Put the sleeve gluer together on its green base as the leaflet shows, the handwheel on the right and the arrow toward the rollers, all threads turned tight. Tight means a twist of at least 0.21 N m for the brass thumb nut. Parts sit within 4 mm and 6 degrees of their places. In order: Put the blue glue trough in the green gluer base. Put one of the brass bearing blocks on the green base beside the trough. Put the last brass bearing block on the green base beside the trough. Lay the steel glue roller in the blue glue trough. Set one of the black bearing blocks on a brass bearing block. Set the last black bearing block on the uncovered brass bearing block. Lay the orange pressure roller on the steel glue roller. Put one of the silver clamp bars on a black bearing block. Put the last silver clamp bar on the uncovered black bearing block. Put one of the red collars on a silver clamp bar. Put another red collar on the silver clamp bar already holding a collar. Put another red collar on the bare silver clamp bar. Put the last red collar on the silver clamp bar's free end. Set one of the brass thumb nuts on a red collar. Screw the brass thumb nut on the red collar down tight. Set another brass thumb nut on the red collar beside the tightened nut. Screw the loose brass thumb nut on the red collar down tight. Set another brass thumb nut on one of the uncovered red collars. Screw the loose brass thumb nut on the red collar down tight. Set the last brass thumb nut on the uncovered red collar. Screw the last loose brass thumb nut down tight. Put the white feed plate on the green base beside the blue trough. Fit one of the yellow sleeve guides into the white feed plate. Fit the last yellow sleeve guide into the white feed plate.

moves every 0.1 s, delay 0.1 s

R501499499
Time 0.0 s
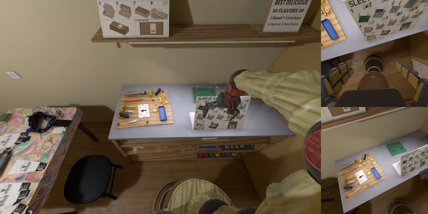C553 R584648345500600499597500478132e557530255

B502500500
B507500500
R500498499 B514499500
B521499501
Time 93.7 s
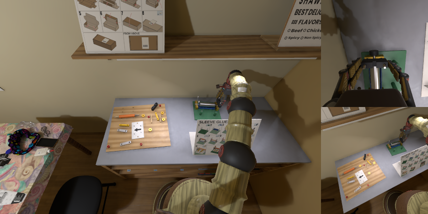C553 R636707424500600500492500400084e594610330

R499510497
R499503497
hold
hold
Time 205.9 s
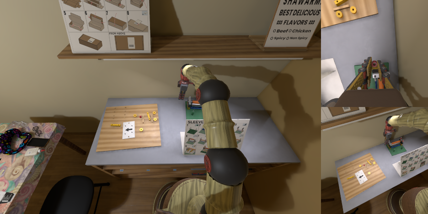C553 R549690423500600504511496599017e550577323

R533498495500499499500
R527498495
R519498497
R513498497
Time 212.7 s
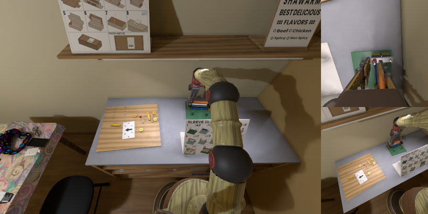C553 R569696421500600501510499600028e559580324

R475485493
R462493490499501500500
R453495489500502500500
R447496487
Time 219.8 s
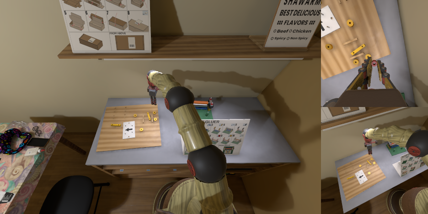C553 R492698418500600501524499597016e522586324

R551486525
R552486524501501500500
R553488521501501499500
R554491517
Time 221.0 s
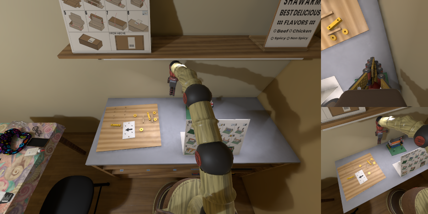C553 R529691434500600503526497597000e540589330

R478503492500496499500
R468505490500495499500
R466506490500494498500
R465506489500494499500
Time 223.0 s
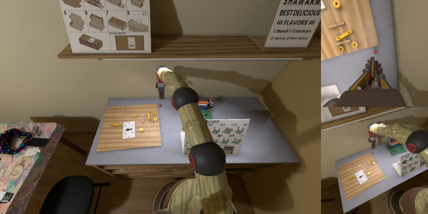C553 R506700429502600502512497599000e528593330

R495522503499500502500
R497517501
R498511500500500501500
R499507500
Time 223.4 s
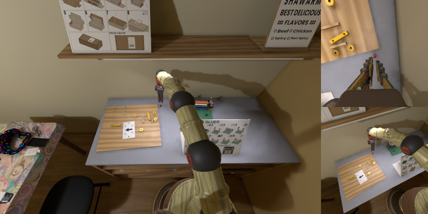C553 R504710431501600500512500599013e527602333

R500503499
hold
hold
hold
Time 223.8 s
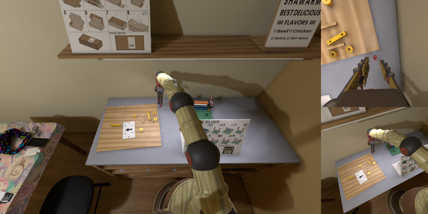C553 R503712431500600500512500599036e527604334

hold
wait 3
R501506500
R502515500
R502523500
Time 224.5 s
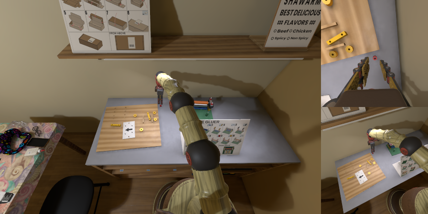C553 R503713432500600500512500599036e526605334

R501523500500500500500
R501521499
R501518498
R501512498
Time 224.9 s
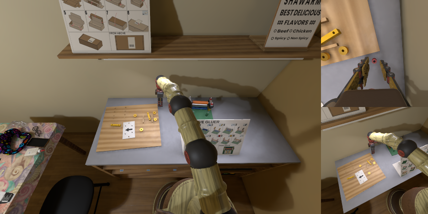C553 R503723432500600499512501599036e526612336

R501509498
hold
hold
hold
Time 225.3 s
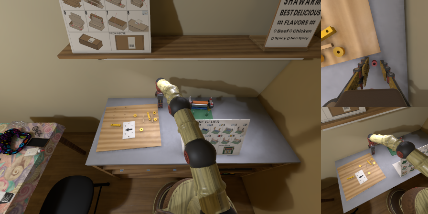C553 R503728432500600500512500599036e526616337

R501498497500500500464
hold
hold
hold
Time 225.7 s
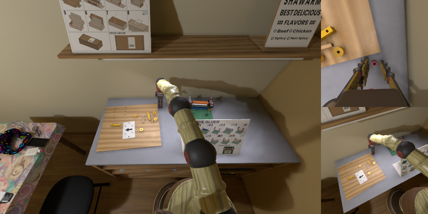C553 R503728432500600500512500599036e526615337

hold
hold
hold
hold
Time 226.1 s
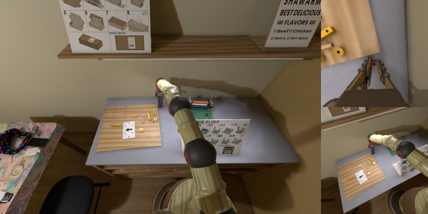C553 R503728432500600500512500599017e526615337

hold
hold
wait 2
R501486498
R501474498
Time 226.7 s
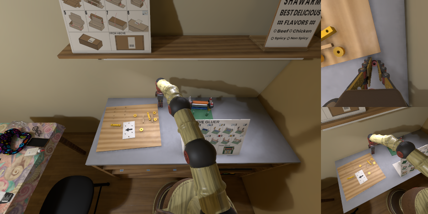C553 R503728432500600500512500599016e526615337

R500460499
R502457497
R506457499
R512460499
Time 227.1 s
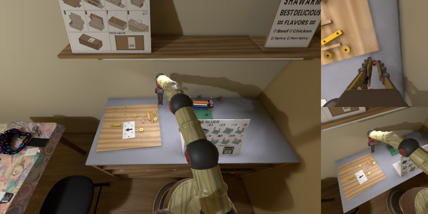C553 R503715432500600500512500599016e527607335

R522466500
R532469500500499500500
R542470501501499500500
R547471501
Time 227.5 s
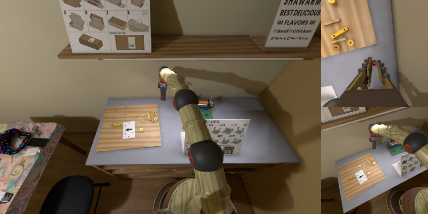C553 R512702432500600500512500599016e531598333

R551475502501500500500
R553482502501499499500
R555488502501499499500
R555491502
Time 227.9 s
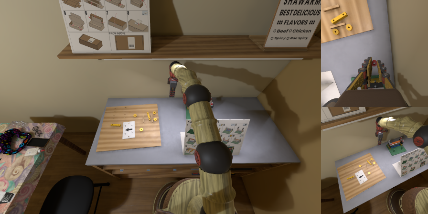C553 R531692434500600502511498599016e541590331

R553494502501500500500
R550496502
R544497501502499499500
R538498501
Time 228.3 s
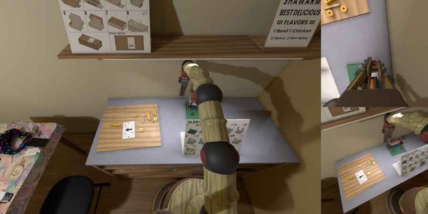C553 R552690435500600503511497599016e551589331

R530497500
R525498500
R518498500
R513498499
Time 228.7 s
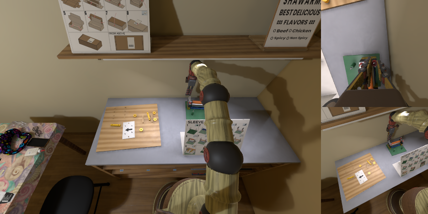C553 R565690436500600504510496599016e557590331

R506498498
hold
hold
hold
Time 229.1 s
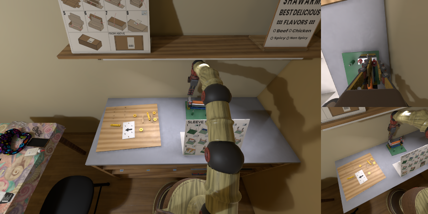C553 R568690436501600504510496599016e559590331

hold
hold
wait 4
R505503498501500500500
R509507498
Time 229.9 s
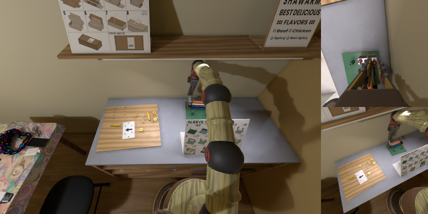C553 R568690436501600504510496599016e559590331

R509509498
R505507498
R501507498
R500506498
